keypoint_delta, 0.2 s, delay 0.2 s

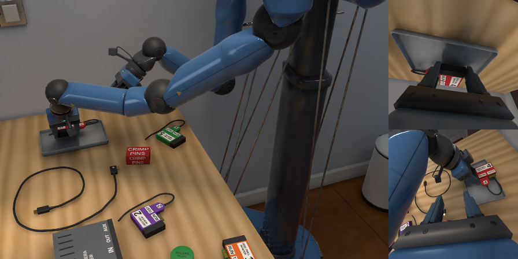R -273 666 1138, -68 65 -33, -26 20 94, 48. L -426 798 1162, -15 90 40, -94 0 -35, 59. Base. Camera 1650, 0 56 83, 100 -1 0

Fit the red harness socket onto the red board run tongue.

R500500500 L506528486508500504489500497 B500500500
